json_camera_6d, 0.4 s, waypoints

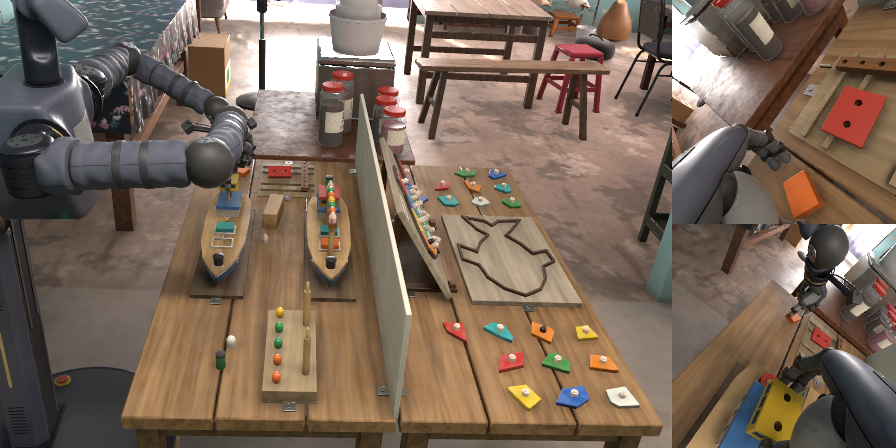R -270 -113 1756, -7 88 48, -4 -48 88, 52, tips 15 14 124, 24 81 125, 6 82 125, -10 43 56, -22 42 51. L -287 -190 2116, -5 88 48, -41 42 -81, 60, tips 15 -9 124, 23 -84 125, 6 -84 126, -10 -40 66, -22 -39 59. Camera 914, 6 -87 -48
{"right": {"position": [-0.270, -0.113, 1.756], "rotation": [-0.997, -0.040, -0.071, -0.043, -0.479, 0.877], "gripper": 0.052, "thumb": [0.015, 0.014, 0.124], "index": [0.024, 0.081, 0.125], "middle": [0.006, 0.082, 0.125], "ring": [-0.010, 0.043, 0.056], "little": [-0.022, 0.042, 0.051]}, "left": {"position": [-0.287, -0.190, 2.116], "rotation": [0.910, 0.240, -0.337, -0.410, 0.419, -0.810], "gripper": 0.060, "thumb": [0.015, -0.009, 0.124], "index": [0.023, -0.084, 0.125], "middle": [0.006, -0.084, 0.126], "ring": [-0.010, -0.040, 0.066], "little": [-0.022, -0.039, 0.059]}}

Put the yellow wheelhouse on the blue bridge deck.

{"right": {"position": [-0.270, -0.109, 1.758], "rotation": [-0.997, -0.040, -0.071, -0.043, -0.479, 0.877], "gripper": 0.038, "thumb": [0.017, 0.038, 0.120], "index": [0.023, 0.069, 0.124], "middle": [0.006, 0.070, 0.122], "ring": [-0.010, 0.042, 0.056], "little": [-0.021, 0.041, 0.051]}, "left": {"position": [-0.287, -0.190, 2.116], "rotation": [0.910, 0.240, -0.337, -0.410, 0.419, -0.810], "gripper": 0.060, "thumb": [0.015, -0.009, 0.124], "index": [0.023, -0.084, 0.125], "middle": [0.007, -0.084, 0.126], "ring": [-0.010, -0.040, 0.066], "little": [-0.022, -0.040, 0.059]}}
